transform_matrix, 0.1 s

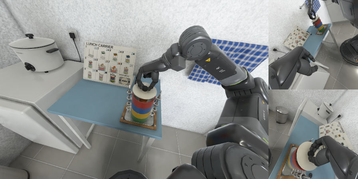R 368 -263 1030, 0 0 -100, 85 53 1, 18, tips 15 29 124, 24 61 125, 7 62 125, -10 43 56, -22 41 51. L 393 337 1102, 0 -1 -100, -25 97 -1, 5, tips 15 -32 124, 15 -62 126, 6 -43 74, -10 -40 66, -22 -39 59. Base. Head -31 35. Camera 142 -46 1282, 61 -43 -67, -52 -85 8
right matrix: -0.530 0.848 0.005 0.368 0.848 0.530 0.002 -0.263 0.000 0.005 -1.000 1.030; gripper: 0.018; thumb: 0.015 0.029 0.124; index: 0.024 0.061 0.125; middle: 0.007 0.062 0.125; ring: -0.010 0.043 0.056; little: -0.022 0.041 0.051
left matrix: -0.967 -0.254 0.000 0.393 -0.254 0.967 -0.007 0.337 0.002 -0.007 -1.000 1.102; gripper: 0.005; thumb: 0.015 -0.032 0.124; index: 0.015 -0.062 0.126; middle: 0.006 -0.043 0.074; ring: -0.010 -0.040 0.066; little: -0.022 -0.039 0.059
base: 0.000 0.000 0.000
head: -0.548 0.604

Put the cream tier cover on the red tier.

right matrix: -0.530 0.848 0.005 0.367 0.848 0.530 0.003 -0.263 -0.001 0.006 -1.000 1.022; gripper: 0.003; thumb: 0.016 0.050 0.117; index: 0.022 0.052 0.122; middle: 0.006 0.052 0.121; ring: -0.010 0.044 0.055; little: -0.021 0.041 0.051
left gripper: 0.006; middle: 0.006 -0.044 0.074; ring: -0.010 -0.040 0.067; little: -0.021 -0.039 0.060
